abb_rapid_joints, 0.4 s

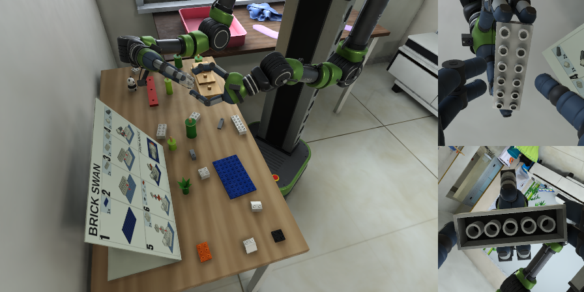R joints 16 19 84 102 -89 148, 558 -123 1040, -23 93 -29, -65 -37 -67, 90, tips 0 -54 146, 12 53 147, -12 53 147. L joints -22 -4 117 14 -51 -62, 544 -90 1037, 45 -89 4, 61 28 -74, 44, tips 0 31 145, 12 -30 147, -12 -30 147. Torso joints 616. Base. Camera 994 325 1464, -53 -38 -76, -61 80 2
T_ROB_R: MoveAbsJ [15.6,19.1,84.3,102.2,-88.8,147.8], vmax, fine, tool0;
T_ROB_R: g_MoveTo 90.4;
T_ROB_R: Set_thumb [0.0,-54.4,145.5];
T_ROB_R: Set_index [11.5,53.0,146.7];
T_ROB_R: Set_middle [-11.5,53.1,146.6];
T_ROB_L: MoveAbsJ [-22.5,-3.8,116.8,13.6,-50.6,-62.5], vmax, fine, tool0;
T_ROB_L: g_MoveTo 44.1;
T_ROB_L: Set_thumb [0.0,31.1,145.4];
T_ROB_L: Set_index [11.5,-30.1,146.9];
T_ROB_L: Set_middle [-11.5,-30.1,146.9];
Set_torso [616.2];
Set_base [0.0,0.0,0.0];

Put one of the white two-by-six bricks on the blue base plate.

T_ROB_R: g_MoveTo 75.4;
T_ROB_R: Set_thumb [0.0,-40.5,146.6];
T_ROB_R: Set_index [11.5,41.8,146.9];
T_ROB_R: Set_middle [-11.5,41.3,146.7];
T_ROB_L: MoveAbsJ [-24.2,-1.9,115.1,11.6,-50.3,-60.4], vmax, fine, tool0;
T_ROB_L: g_MoveTo 43.8;
T_ROB_L: Set_thumb [0.0,30.9,145.5];
T_ROB_L: Set_index [11.5,-30.3,147.0];
T_ROB_L: Set_middle [-11.5,-30.3,147.0];
Set_base [0.0,0.2,0.0];
